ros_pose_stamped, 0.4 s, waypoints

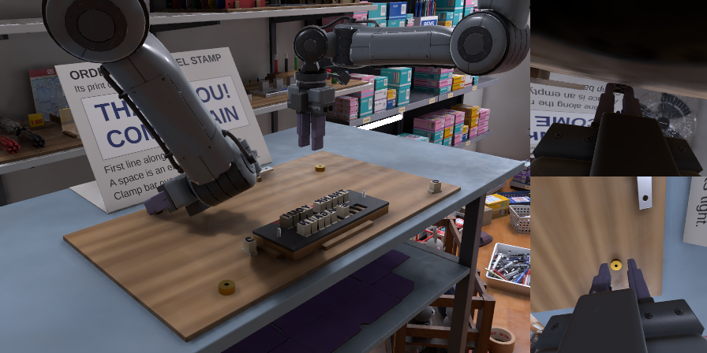R 430 -207 877, 0 0 -100, 100 -3 0, 28. L 491 149 828, 84 20 -50, -23 97 0, 17. Base. Camera -245 574 1177, 68 -65 -34, -70 -72 -3
right_pose: {position: {x: 0.4299, y: -0.2073, z: 0.8773}, orientation: {x: 0.717, y: 0.697, z: 0.001, w: 0.001}}
right_gripper: {position: 0.0281}
left_pose: {position: {x: 0.4910, y: 0.1486, z: 0.8279}, orientation: {x: -0.102, y: 0.860, z: 0.057, w: 0.497}}
left_gripper: {position: 0.0165}
base: {forward: 0.0000, left: 0.0000, turn_left: 0.000}

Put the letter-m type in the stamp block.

left_pose: {position: {x: 0.4908, y: 0.1486, z: 0.8358}, orientation: {x: -0.101, y: 0.860, z: 0.057, w: 0.497}}
left_gripper: {position: 0.0002}
